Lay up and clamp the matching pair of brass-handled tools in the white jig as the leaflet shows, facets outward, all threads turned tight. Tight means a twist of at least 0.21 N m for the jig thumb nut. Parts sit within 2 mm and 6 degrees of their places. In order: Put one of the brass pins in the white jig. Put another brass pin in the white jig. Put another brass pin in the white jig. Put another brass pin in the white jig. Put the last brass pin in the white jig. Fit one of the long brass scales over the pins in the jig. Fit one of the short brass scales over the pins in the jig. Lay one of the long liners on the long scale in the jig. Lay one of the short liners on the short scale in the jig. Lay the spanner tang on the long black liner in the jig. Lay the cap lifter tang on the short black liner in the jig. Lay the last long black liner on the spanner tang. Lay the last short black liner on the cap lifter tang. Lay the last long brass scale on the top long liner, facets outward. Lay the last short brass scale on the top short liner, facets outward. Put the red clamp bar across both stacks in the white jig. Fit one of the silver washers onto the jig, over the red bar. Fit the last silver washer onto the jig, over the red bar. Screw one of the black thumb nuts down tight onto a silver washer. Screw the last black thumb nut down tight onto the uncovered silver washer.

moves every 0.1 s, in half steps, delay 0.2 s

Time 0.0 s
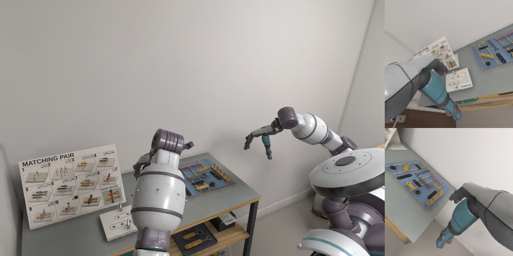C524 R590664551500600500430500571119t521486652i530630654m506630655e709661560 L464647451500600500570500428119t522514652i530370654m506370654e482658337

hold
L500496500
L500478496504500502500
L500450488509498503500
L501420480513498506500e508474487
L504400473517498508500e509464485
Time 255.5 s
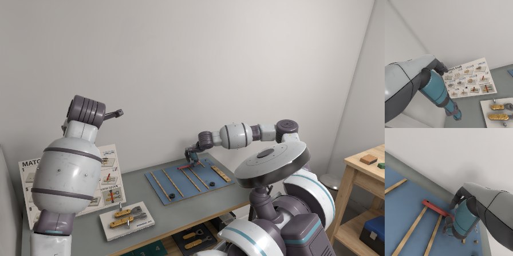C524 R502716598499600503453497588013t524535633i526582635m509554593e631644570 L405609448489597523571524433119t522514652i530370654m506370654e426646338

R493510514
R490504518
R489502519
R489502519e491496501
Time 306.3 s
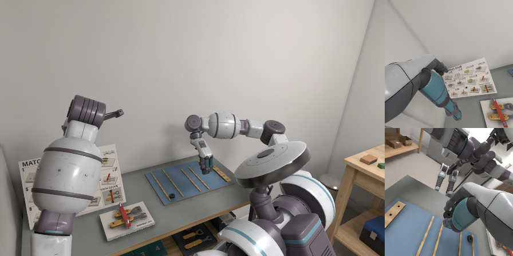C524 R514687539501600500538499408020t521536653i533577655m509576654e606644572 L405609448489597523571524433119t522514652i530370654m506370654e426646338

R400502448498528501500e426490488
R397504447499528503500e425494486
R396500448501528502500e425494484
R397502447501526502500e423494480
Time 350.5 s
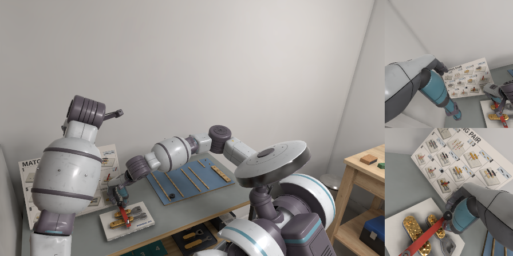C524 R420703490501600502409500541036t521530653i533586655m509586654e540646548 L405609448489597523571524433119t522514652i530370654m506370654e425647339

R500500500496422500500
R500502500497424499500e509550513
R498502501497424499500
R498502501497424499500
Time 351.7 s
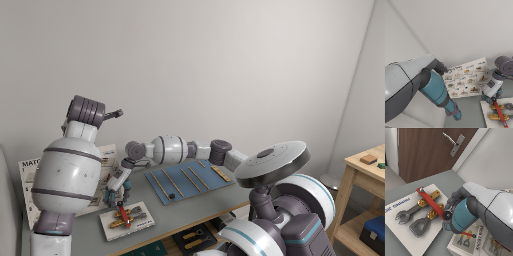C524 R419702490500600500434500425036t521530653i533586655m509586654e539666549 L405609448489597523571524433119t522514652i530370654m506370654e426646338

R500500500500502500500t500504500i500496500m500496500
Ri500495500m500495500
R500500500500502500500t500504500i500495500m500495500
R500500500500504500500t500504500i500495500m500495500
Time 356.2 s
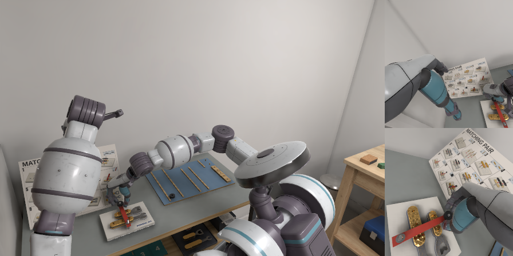C524 R420703490501600502401501516036t521530653i534586655m509586654e542646549 L405609448489597523571524433119t522514652i530370654m506370654e426646338

R500502500497430499500
R497500502497440499500
R498502501497454499500e493536500
R499500498497476499500
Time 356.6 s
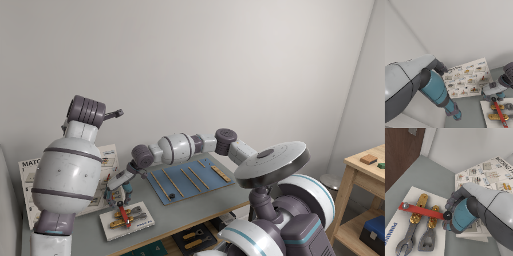C524 R419702490500600501406500465036t521530653i534586655m509586654e545654552 L405609448489597523571524433119t522514652i530370654m506370654e426646339

hold
hold
R501502502500500500500
hold
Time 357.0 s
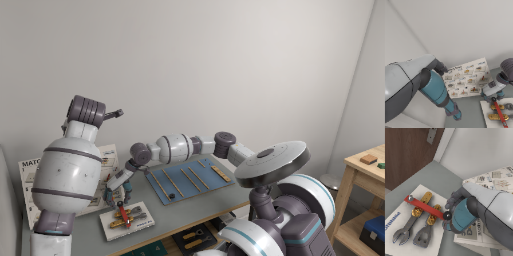C524 R419702489500600500411500455036t521530653i534586655m509586654e544656552 L405609448489597523571524433119t522514652i530370654m506370654e426646338

hold
Rt500502500i500496500m500497500
Rt500504500i500494500m500495500
R499500498500502500500t500504500i500494500m500495500
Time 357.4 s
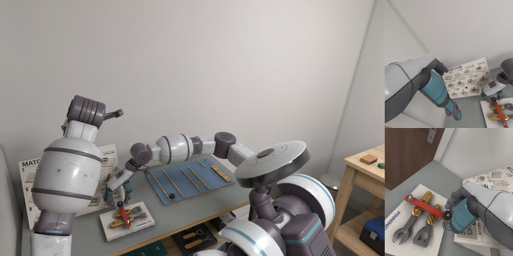C524 R419703490500600500411500455034t521531653i534585655m509585654e544656552 L405609448489597523571524433119t522514652i530370654m506370654e426646339

R500500500500504500500t500504500i500494500m500495500
R500500500500506500500t500499500i500494500m500495500
R500500500500510500500i500494500m500495500
R499500498500526500500i500499499m500495500
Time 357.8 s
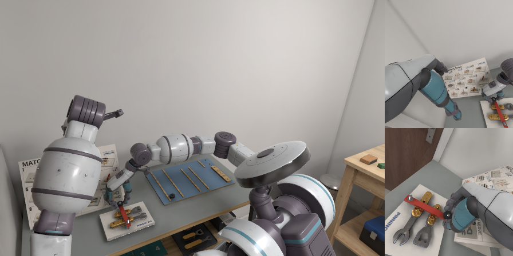C524 R419703490500600500410500457025t521533653i534577655m509578655e545656552 L405609448489597523571524433119t522514652i530370654m506370654e426646339

R500500500500544500500m500495500
R501500502500560500500t501504499i499496499m500499499e499494498
R503500501500572500500t501511498i499493499m500497498e488506493
R502502499501582502500t502517496i498490497m499494496
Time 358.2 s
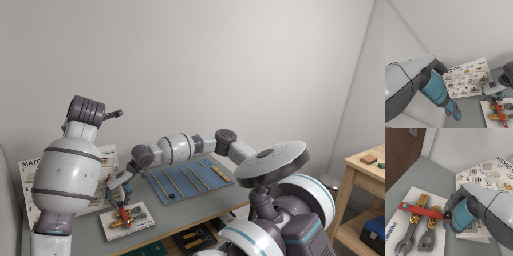C524 R419703490500600500401500485023t521532653i534576654m509575655e545652552 L405609448489597523571524433119t522514652i530370654m506370654e426646338

R501500502501588502500t502517496i498489497m499491496
R501500502502594499500e453460456
R501500502502598499500
R500500500502602499500m500493498e430470431
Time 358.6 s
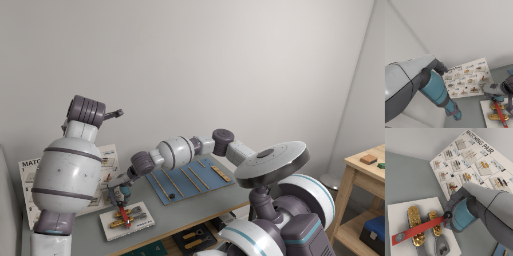C524 R420703490500600499411501546019t521535653i534574655m509574654e538649547 L405609448489597523571524433119t522514652i530370654m506370654e426646339

R500500500502604499500
R502502499503604498500e424494418
R502502499503604498500
R501502497502598496500e433494414
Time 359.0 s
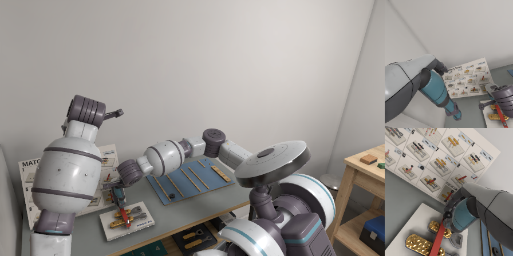C524 R420703490499600499467501594019t521535653i534573655m509573654e524645532 L405609448489597523571524433119t522514652i530370654m506370654e426646338

R499502498502578496500e450480425
R501500497501554497500
R500500500501528497500
hold
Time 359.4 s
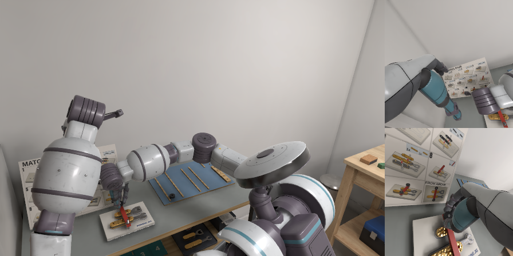C524 R420703490499600500523500597019t520535653i534573655m509574654e514644519 L405609448489597523571524433119t522514652i530370654m506370654e426646339

R499502498500502500500m500494497
Rt503514496i498492497m500495497
Rt503512497m500496498
Rt502508499i499495499m500497499
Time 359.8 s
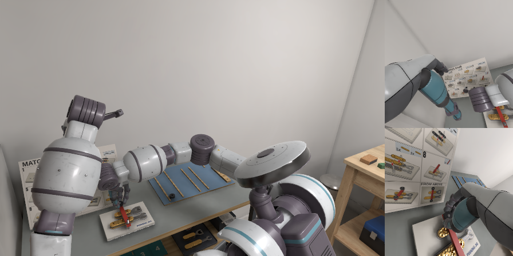C524 R420703490500600500528500596019t520535653i534574655m509574654e513645517 L405609448489597523571524433119t522514652i530370654m506370654e426646338

Rt500502500i500499500m500499500
R500500500499498498500t500499500i501500500m500500501
Ri500500499m500501500
R500502500500494500500t500499500i499501500
R499502498500486500500i499501500e508492509
R500500500500470500500t500496500i499504500m500504500
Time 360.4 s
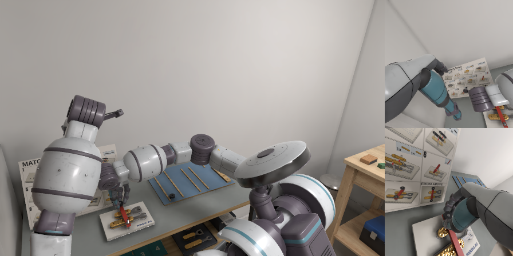C524 R420703490500600500527500596022t520533653i535575655m509576655e513645518 L405609448489597523571524433119t522514652i530370654m506370654e426646338

R498500501500446500500t501494500i499510499m500511500e536478541
R498500501500422500500t501495500i499512499m500512500
R501500502500404500500t501499500i500507500m500507500e565482575
R501498502498394501500t501502500i500501500m500501500
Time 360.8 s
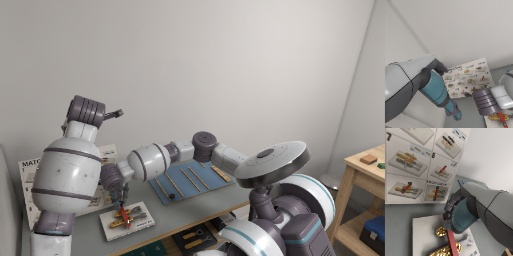C524 R419703490501600501497499600034t520528653i533583654m509583654e519641525 L405609448489597523571524433119t522514652i530370654m506370654e426646339

R501498502498390501500m500498500e582504588
R501500502498390501500
R501500502498394501500t500501500e575526573
R498500501497398502500e568496554 Le501500497
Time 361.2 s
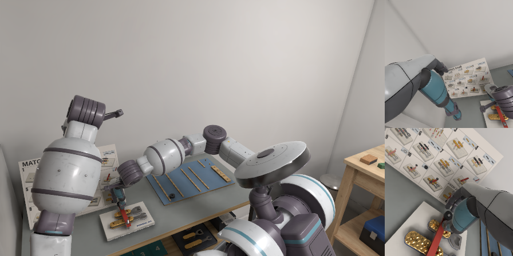C524 R420703490501600501428500570037t521529653i533586654m509586655e534641541 L405609448489597523571524433119t522514652i530370654m506370654e426646339

R498498501497410502500e552462529
R500496500497422502500e539458516
R500496500497428499500
R497498502497430499500e511544521
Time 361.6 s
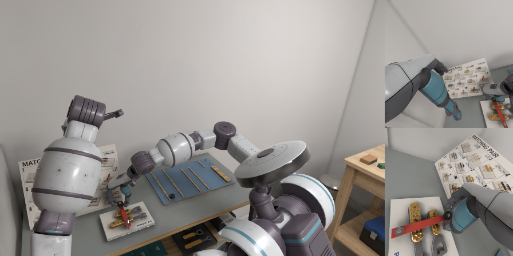C524 R420703490500600502400500507036t521530653i533586654m509586654e545636548 L405609448489597523571524433119t522514652i530370654m506370654e426646339

R498504504497432499500
R498502504497432499500
R500502500497430499500
R499502498499426498500e464568485
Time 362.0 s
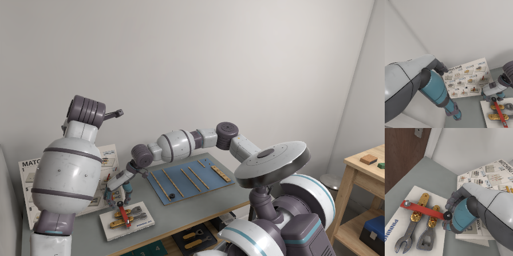C524 R419702490500600501409500458036t521530653i533586654m509586654e545648551 L405609448489597523571524433119t522514652i530370654m506370654e426646339

R499502498499424498500
R499502498498418497500
R500502500500410496500e428534439
R499502498501402497500
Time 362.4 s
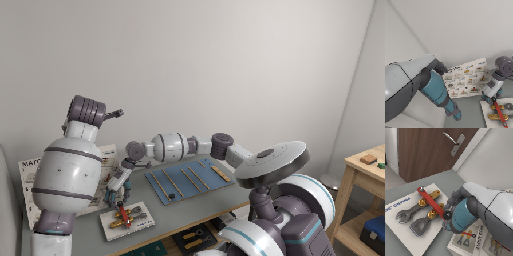C524 R419702490499600500451500413036t521530653i533586654m509586654e536661547 L405609448489597523571524433119t522514652i530370654m506370654e426646339

R501500497501396497500e404500402
R501502497502404496500e411480398
R501498497502424496500e431458411
R501498497502454496500
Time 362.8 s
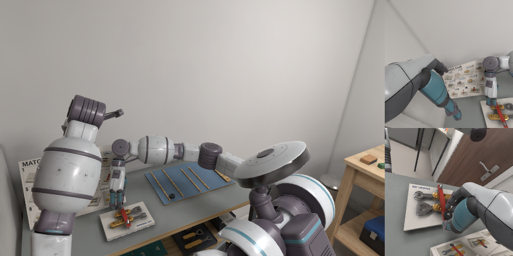C524 R419703490498600499513499401036t521530653i533586654m509586654e519662529 L405609448489597523571524433119t522514652i530370654m506370654e426646339

R503498501503480498500e480480472
hold
hold
Ri500501500
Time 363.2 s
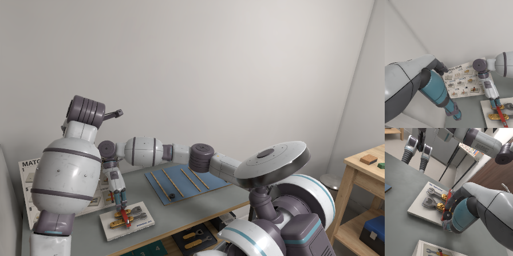C524 R420703489499600500541500409036t521530653i533586654m509586654e514658522 L405609448489597523571524433119t522514652i530370654m506370654e426646339

R499500498t500503500i500497500m500496500
Rt500504500i500496500m500495500
R500500500500502500500t500504500m500495500
Rt500504500i500496500m500495500
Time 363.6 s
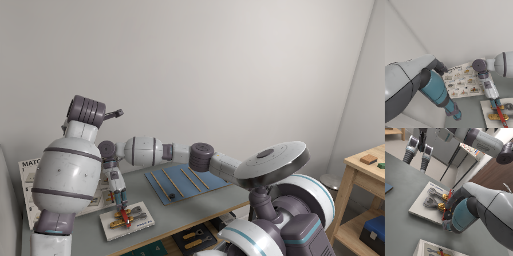C524 R420703489500600500541500409032t521532653i533585654m509583655e513658522 L405609448489597523571524433119t522514652i530370654m506370654e426646339

R498500501500506500500t500504500i500496500m500495500
R500500500500512500500t500499500i500496500m500495500
R500500500500528500500i500496500m500495500
R501500502500548500500t500501500i500501500m500499500e539500553
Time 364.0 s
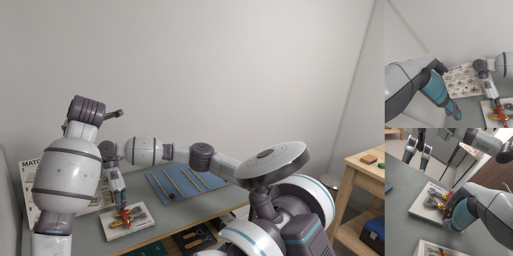C524 R419703489500600500538500407023t521535653i533580654m509577655e514658523 L405609448489597523571524433119t522514652i530370654m506370654e426646339

R499500503498574501500t502515497i500497499m500496498
R499500503499594503500t503527492i499490497m499490495e586490594
R501500502498602504500t504534488i498486495m499485493e594472592
R503498501498600504500t504531489i498486495
